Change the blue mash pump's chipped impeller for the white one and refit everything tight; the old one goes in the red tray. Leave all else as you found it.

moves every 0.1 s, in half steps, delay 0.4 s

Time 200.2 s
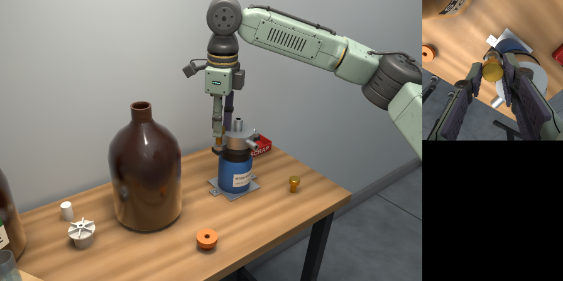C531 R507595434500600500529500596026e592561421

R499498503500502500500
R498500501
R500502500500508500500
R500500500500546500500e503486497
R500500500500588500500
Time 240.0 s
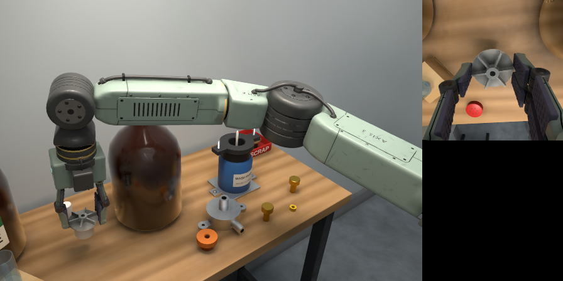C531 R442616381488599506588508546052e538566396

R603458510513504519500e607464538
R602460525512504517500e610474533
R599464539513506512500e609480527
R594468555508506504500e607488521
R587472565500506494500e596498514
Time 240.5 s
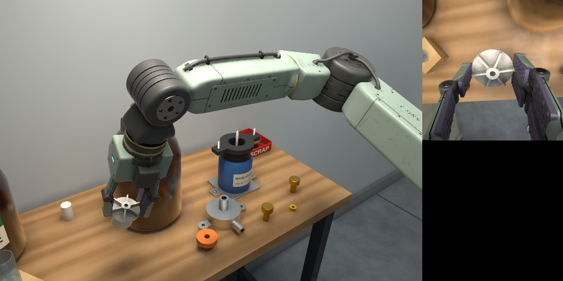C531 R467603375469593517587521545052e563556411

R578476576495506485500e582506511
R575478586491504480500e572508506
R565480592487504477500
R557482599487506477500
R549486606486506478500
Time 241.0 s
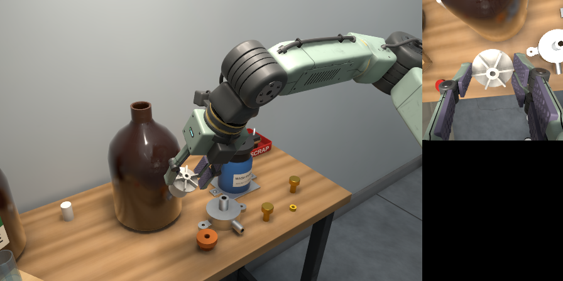C531 R493594386462589526587524543052e592551418

R543488608484504480500e517506500
R537490608484504480500e504502501
R530492608485504482500e485498501
R521498599486504484500e477502502
R517502589486504486500e471502502
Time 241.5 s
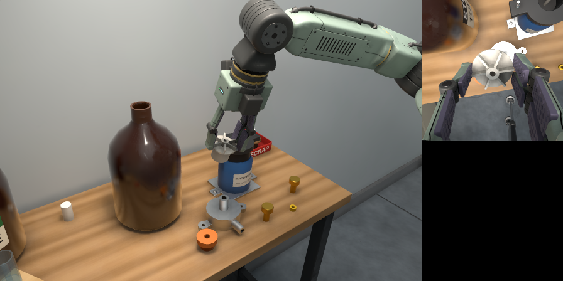C531 R510589410482597517592511537052e606554419

R510508562492502490500e477498500
R506512534496502495500e489492498
R500508513
hold
hold
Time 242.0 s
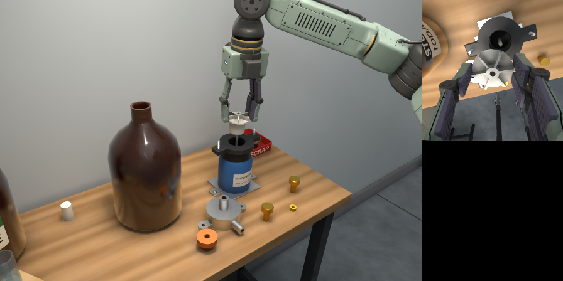C531 R517587438498600501594502533052e603555419

R498502501
R498504501
R498512501
R500520500
R500528500
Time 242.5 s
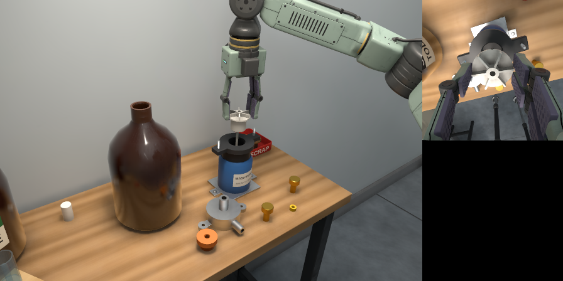C531 R518589442500600500595500532052e602554419

R500534500
R500540500502500499500
R500540500e508514504
R500538500500500500500e508514504
R500534500e508516504
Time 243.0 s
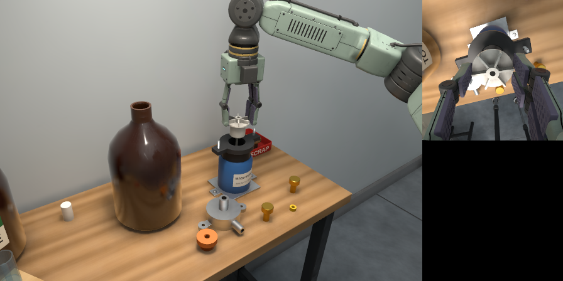C531 R518594442500600500595500532052e602557420

R501526502e505512502
R501516502
hold
R500502500
hold
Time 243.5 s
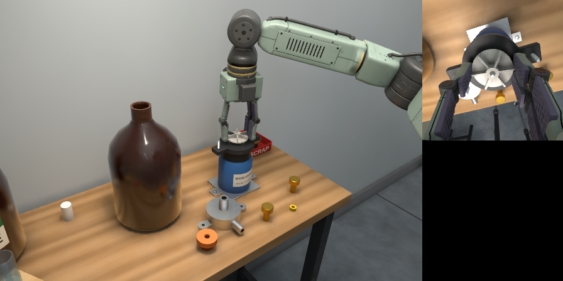C531 R518604442500600500595500532052e604561421

hold
R500502500500500500512
hold
hold
hold
hold
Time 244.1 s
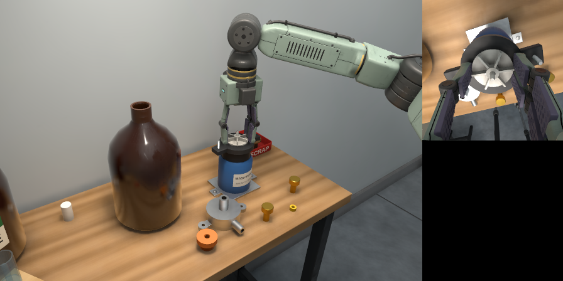C531 R518605442500600500595500532052e604562421

hold
R500494500
R500484500
R505470496
R514458491
R531462478
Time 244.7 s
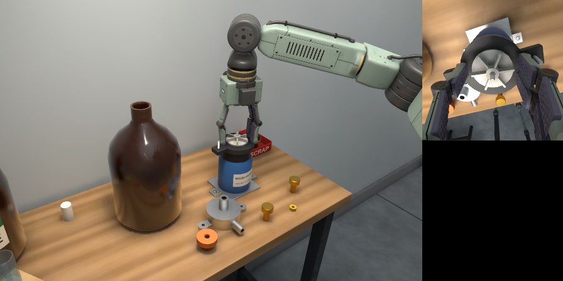C531 R518606442500600500595500532065e604562421

R551482465e550486493
R565510456500500500466e573498491
R574538450e585512489
R575560448e589504481
R572572451e586508478
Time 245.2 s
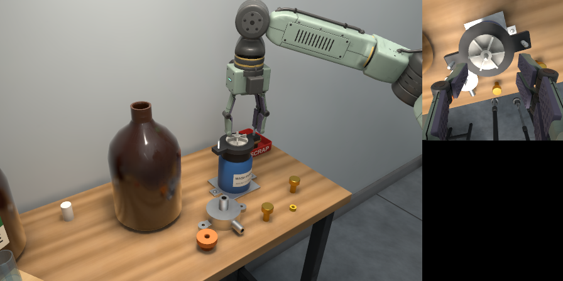C531 R522598439500600500595500532065e607559420

R568582452e578526481
R561588457e566538483
R551584465
R540578471
R527560480
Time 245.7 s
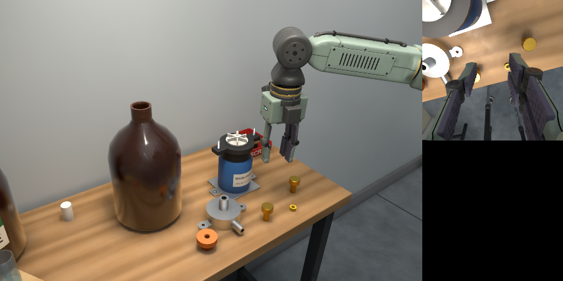C531 R542611426500600501595500532037e629560416

R515540488
R507522495
R502508499
hold
hold
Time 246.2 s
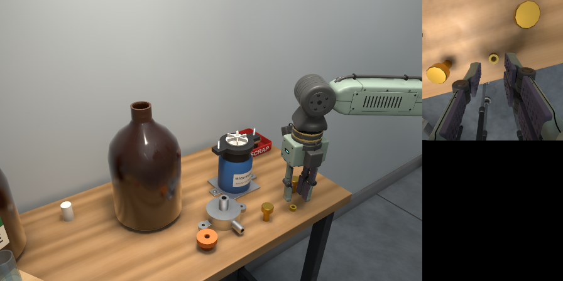C531 R553631418500600501595500532031e643571412

R500514500e498502501
R500528500e496506501
R499532498
R499528498
R500516500
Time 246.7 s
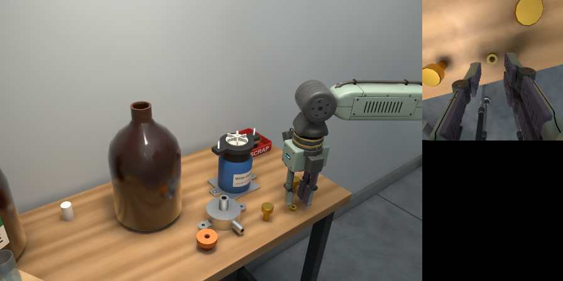C531 R553633417500600501595500532031e643572412

hold
R500500500
R500500500500500500470
hold
hold
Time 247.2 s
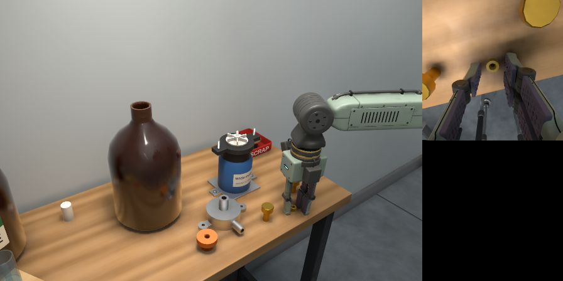C531 R553639417500600500595500532031e643575413

hold
hold
hold
hold
hold
hold
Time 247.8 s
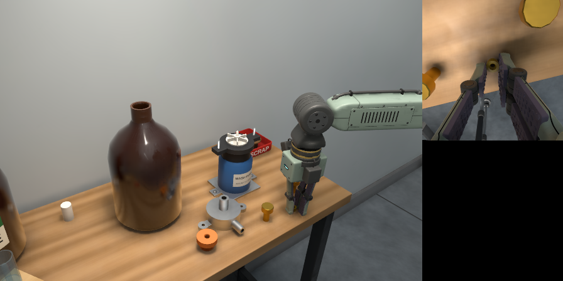C531 R553639417500600500595500532015e643575413

hold
R500492500
R498480501
R491458505
R483438512e479466506
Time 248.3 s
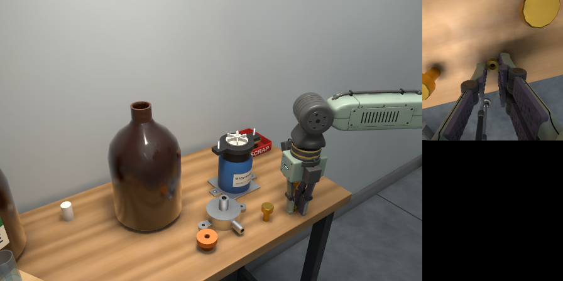C531 R553639417500600500595500532015e643575413

R471420519e467456510
R461410527e455452512
R451408535e446458515
R445412537e437456514
R438416541e431458514
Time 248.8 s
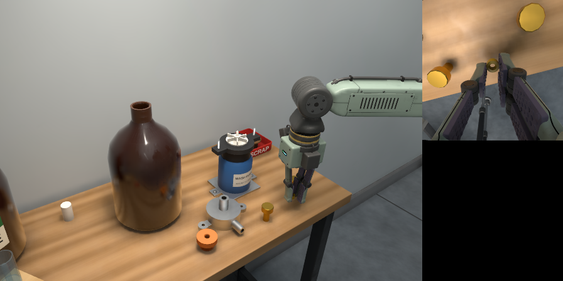C531 R551629419500600500595500532015e642571413

R435422543500498500500e424462512
R431434546e419468510
R428448549e418478508
R435472544e425486505
R447492536
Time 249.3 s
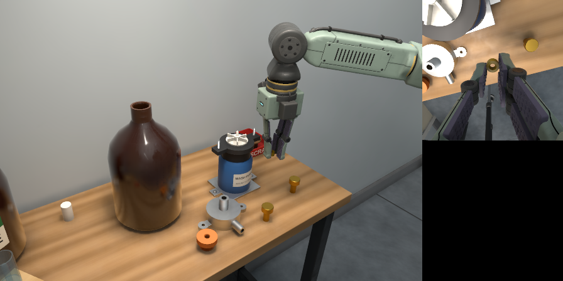C531 R536604429500600500595500532015e626559417

R466506523
R483512512
R496510506
hold
hold
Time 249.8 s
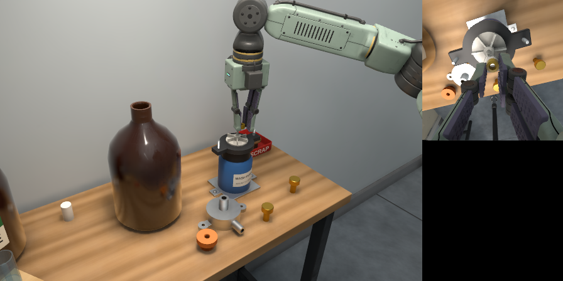C531 R519595440501600499594500533015e606554419

hold
R500502500
R500506500
R499510498
R499514498
R500516500
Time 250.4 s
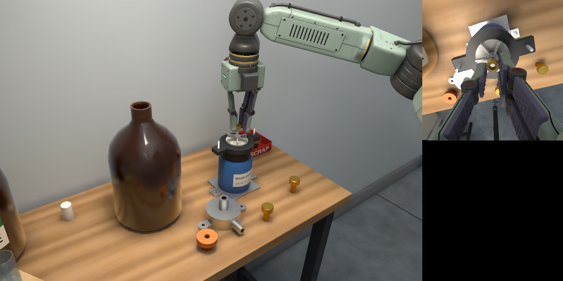C531 R518597441500600500594500533015e604555419

R500516500
R500514500
R500510500
hold
hold
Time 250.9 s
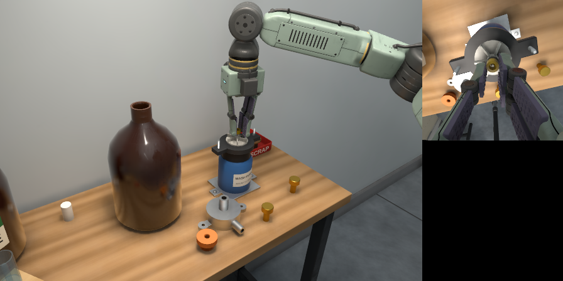C531 R518600440500600500594500533015e604556420

R500502500500500500515
hold
hold
hold
hold
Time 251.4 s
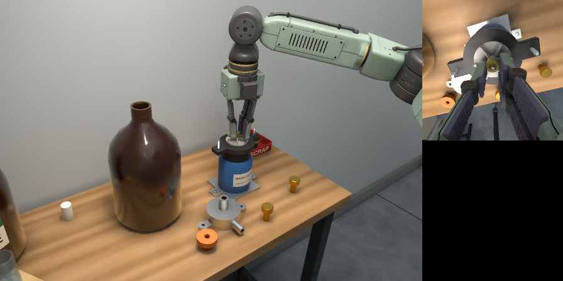C531 R518601440500600500594500533015e605557420

hold
R500494500
R500484500
R501474491503498503500e504478494
R500466477508496506500
R502470459514492510500
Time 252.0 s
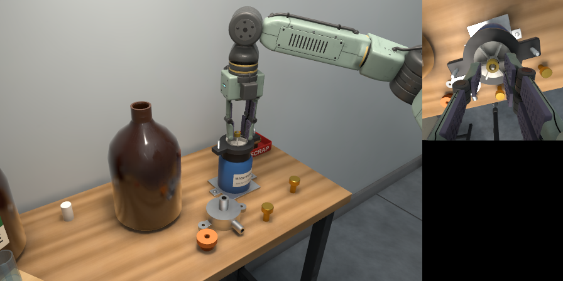C531 R518602440500600500594500533030e605558420

R502482440520488514500
R502500427525486517510
R501520419528484518500e550494491
R501536419528484518500e543498491
R501546419529484517500e531502493
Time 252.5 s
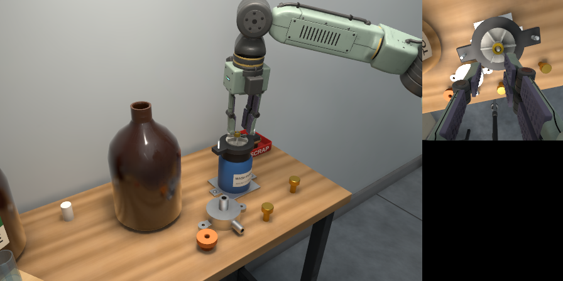C531 R519595434494600508593502537030e608553418

R498554424531484515500e516504498
R493558434531484515500e499504503
R491560446526486514500e487506505
R490558459523488511500
R489546476517492507500
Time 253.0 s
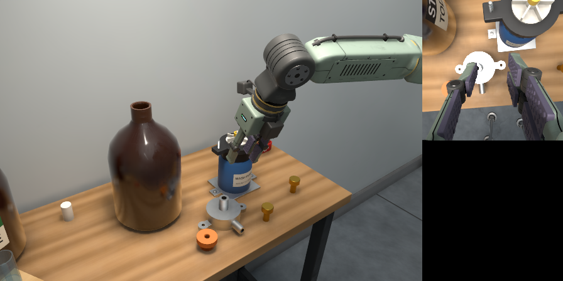C531 R519601415478593530587505550040e620552416

R490530491508496504500
R496518499503498503500
hold
hold
hold
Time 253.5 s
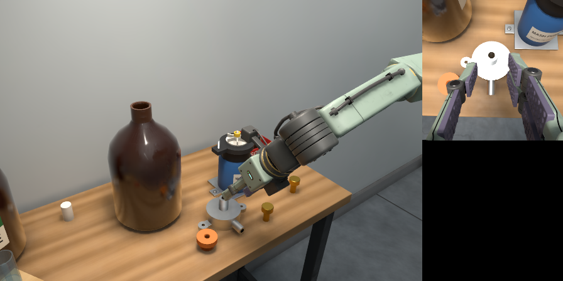C531 R516617402464580548580500560040e616553418

R493514509
R488528519
R483538523501502497500
R483538523
R484532521500500500500
